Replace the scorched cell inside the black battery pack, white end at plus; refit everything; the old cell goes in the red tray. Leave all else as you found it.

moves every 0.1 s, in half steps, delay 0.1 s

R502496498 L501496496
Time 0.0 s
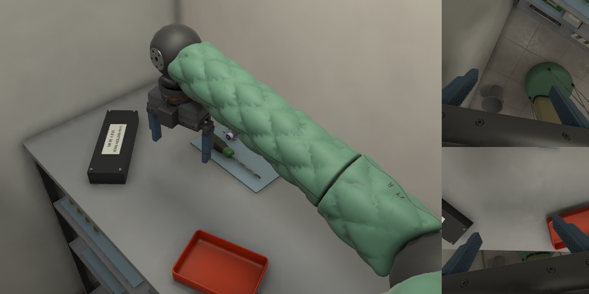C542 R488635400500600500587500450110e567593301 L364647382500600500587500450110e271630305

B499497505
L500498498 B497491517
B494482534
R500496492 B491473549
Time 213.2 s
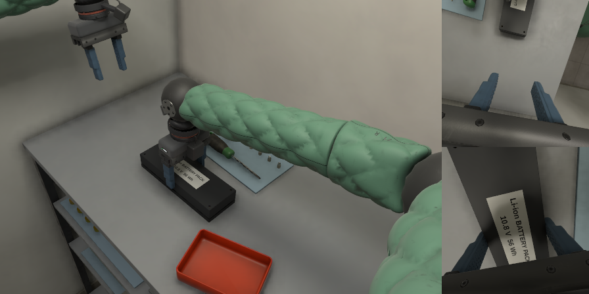C542 R488668413500600500569500572083e575584324 L445622447515598486431501428052e346570363

R501462496
R511464494
R526468489
R559478479
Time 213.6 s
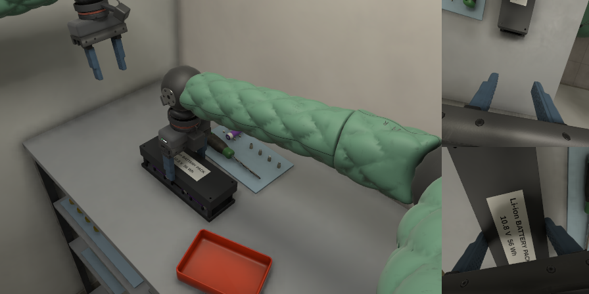C542 R489661413500600500569500572083e578580324 L445622447515598486431501428052e346570363

R589488467e552492462
R615498460e565490447
R622498456e566492441
R626500456e563494437
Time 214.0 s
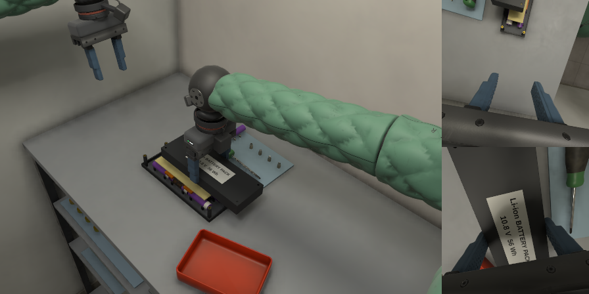C542 R506659408500600500569500572083e590577315 L445622447515598486431501428052e346570363

R624500456e559494436
R626500458e557492434
R622502456e549494438
R624504456e547492436
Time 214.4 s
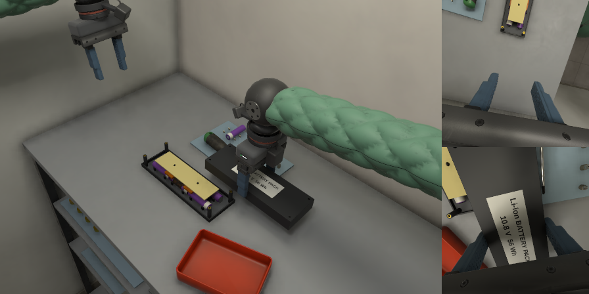C542 R532660399499600500569500572083e605574299 L445622447515598487431501428052e346570363

R618508457e540492442
R603522464
R582538470
R553548480
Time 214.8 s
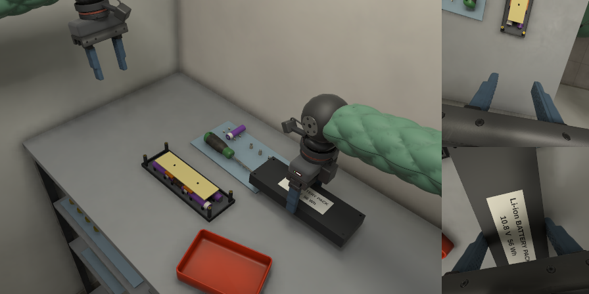C542 R556663391499600500569500572083e616572284 L445622447515598487431501428052e346570363

R527544491
R505530495
R500514498
hold
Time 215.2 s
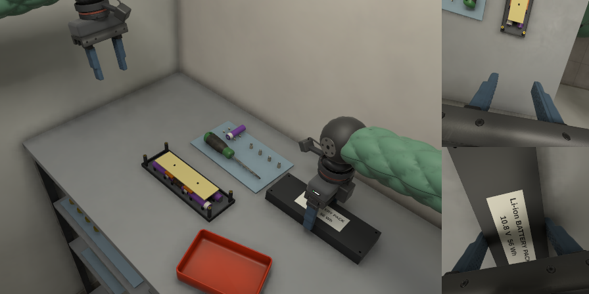C542 R564672389500600500569500572083e617575280 L445622447515598486431500428052e346570363

hold
hold
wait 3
R496496499
R494496499
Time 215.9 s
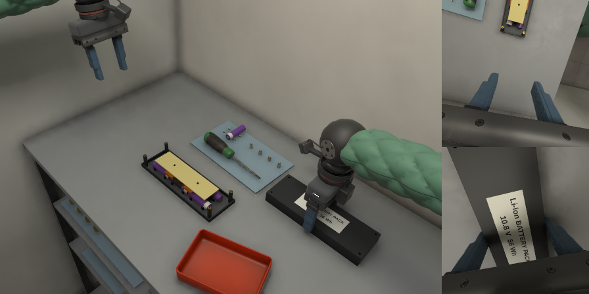C542 R564673389500600500569500572083e617575280 L445622447515598486431501428052e346570363

hold
hold
hold
R498496498500500500510
R498496498500500500509
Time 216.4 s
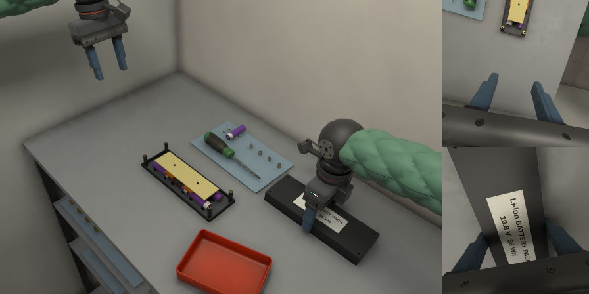C542 R564673389500600500569500572083e617575281 L445622447515598486431501428052e346570363

hold
hold
R498494498
R498488498
R498476498
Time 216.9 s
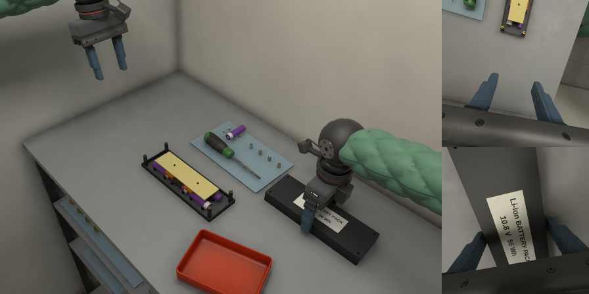C542 R564673389500600500569500572092e617575281 L445622447515598486431501428052e346570363

R496464499
R480456504500500500467e490488524
R458456512
R425460522
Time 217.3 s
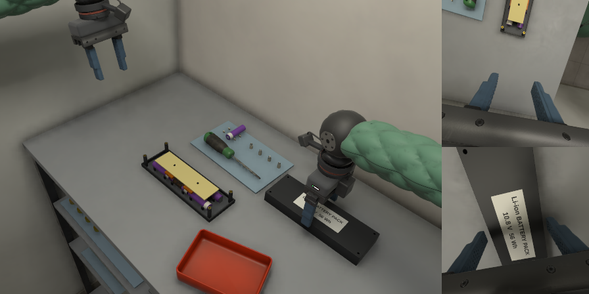C542 R563667389499600500569500572092e618573281 L445622447515598487431500428052e346570363

R396470532
R379478537e441516587
R369484541
R373486540
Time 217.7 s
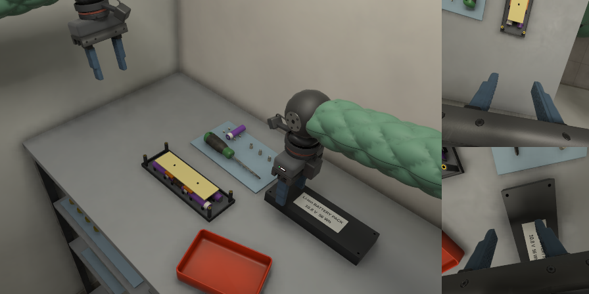C542 R543661396499600500569501572059e611573292 L445622447515598486431500428052e346570363

R373486538
R371486539e415520589
R373486538e411514588
R373486540e406516585
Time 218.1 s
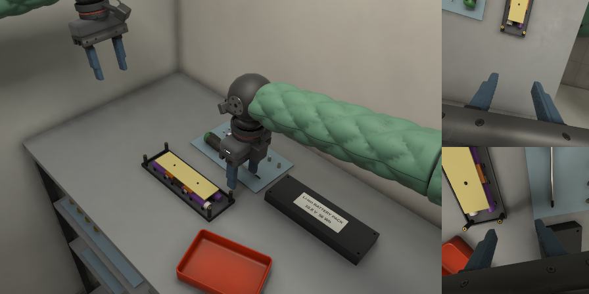C542 R518659404500600500570501572059e597576308 L445622447515598486431500428052e346570363

R381490537e405516579
R398494530
R432494519
R461496509
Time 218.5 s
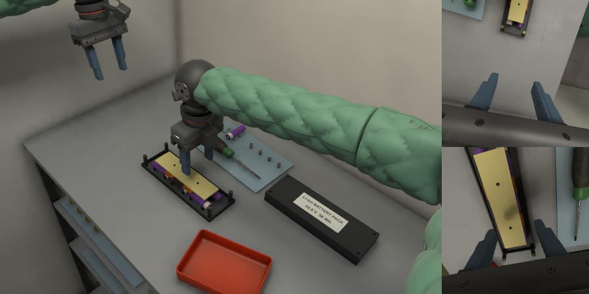C542 R494658412500600499569501572059e581578322 L445622447515598486431501428052e346570363

R484496503
hold
hold
hold
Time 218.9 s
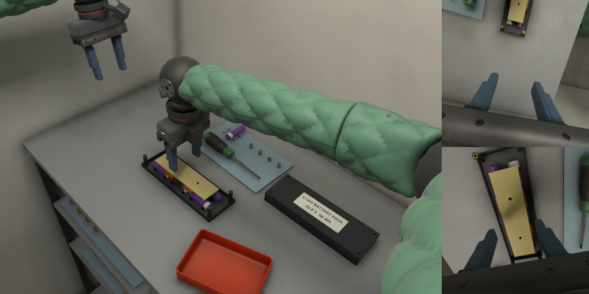C542 R488657413500600500569500572059e577579325 L445622447515598487431501428052e346570363

hold
hold
R502498498
R503498495
hold
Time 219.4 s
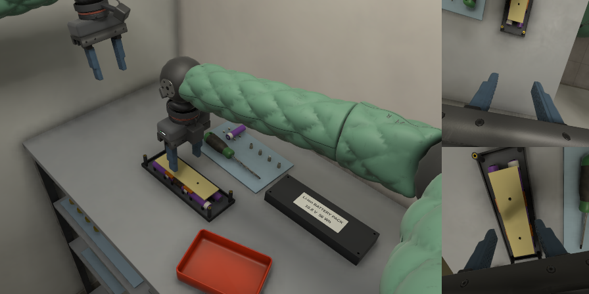C542 R489658413500600500569500572059e577579325 L445622447515598486431501428052e346570363

hold
R500496498
R500498498
R498508498
R498520498
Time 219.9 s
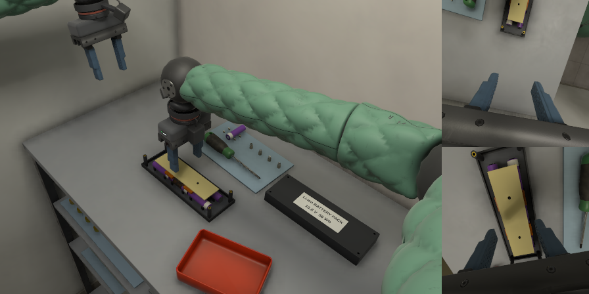C542 R489658413500600500569500572059e578579324 L445622447515598486431501428052e346570363

R500536498
R500544498
R499538496
R497522496
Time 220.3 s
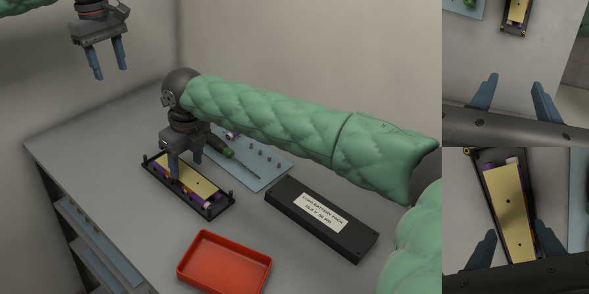C542 R489665413500600500569501572059e576582324 L445622447515598486431501428052e346570363

R500508498
hold
hold
R502496498502500500483
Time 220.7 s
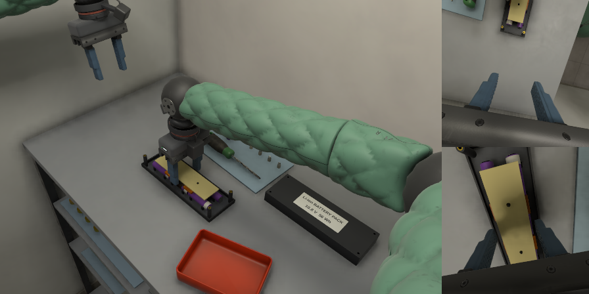C542 R488668413500600500569501572059e575584324 L445622447515598486431501428052e346570363

hold
hold
hold
hold
